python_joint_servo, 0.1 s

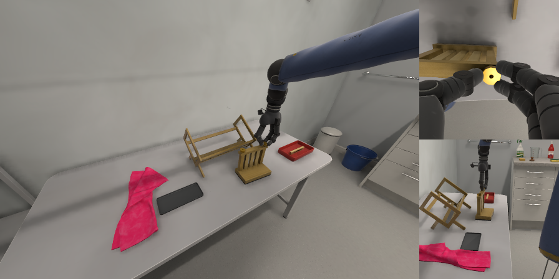R joints 127 19 -129 94 -62 33 -146, 825 -90 184, 0 1 -100, 61 -79 0, 16, tips 0 -20 176, 15 19 178, -15 18 177. Torso joints 509. Base. Camera 143 21 596, 81 23 -54, 27 -96 0
arm.servo_j([2.219, 0.324, -2.245, 1.634, -1.089, 0.575, -2.553])
arm.gripper.move(0.016)
arm.move_thumb(0.000, -0.020, 0.176)
arm.move_index(0.015, 0.019, 0.178)
arm.move_middle(-0.015, 0.018, 0.177)
torso.move(0.509)
base.move(0.000, 0.000, 0.000)

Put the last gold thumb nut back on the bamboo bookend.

arm.servo_j([2.210, 0.329, -2.228, 1.631, -1.107, 0.568, -2.460])
arm.gripper.move(0.001)
arm.move_thumb(0.000, -0.014, 0.174)
arm.move_index(0.015, 0.013, 0.176)
arm.move_middle(-0.015, 0.015, 0.176)
